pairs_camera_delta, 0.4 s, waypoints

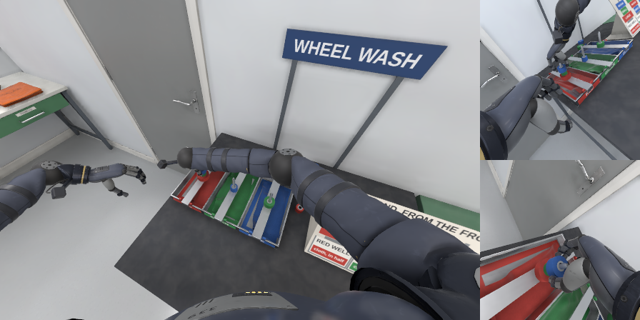R -179 38 756, 10 62 78, -16 -76 63, 41, tips 15 17 124, 24 73 125, 6 74 125, -10 43 56, -22 42 51. L -402 104 629, 35 64 68, -75 63 -20, 60, tips 15 -9 124, 21 -84 125, 4 -84 125, -13 -84 122, -27 -86 109. Base. Head -8 50. Camera 715, 0 -64 -77

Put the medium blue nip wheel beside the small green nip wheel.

R: position x=+0 y=+1 z=+1 rotation rx=-0.4 ry=+0.3 rz=+0.7 grip=+19 thumb thumb_x=+0 thumb_y=-9 thumb_z=+0 index index_x=+0 index_y=+13 index_z=+0 middle middle_x=+0 middle_y=+11 middle_z=+0 ring ring_x=+0 ring_y=-3 ring_z=+3 little little_x=+1 little_y=-2 little_z=+3 | L: position x=+0 y=+0 z=+0 rotation rx=-0.1 ry=+0.4 rz=+0.3 grip=-1 thumb thumb_x=+0 thumb_y=+0 thumb_z=+0 index index_x=+0 index_y=+0 index_z=+0 middle middle_x=+0 middle_y=+0 middle_z=+0 ring ring_x=+0 ring_y=+1 ring_z=+0 little little_x=+0 little_y=+1 little_z=+1 | base forward=+0 left=+0 turn_left=+0.0
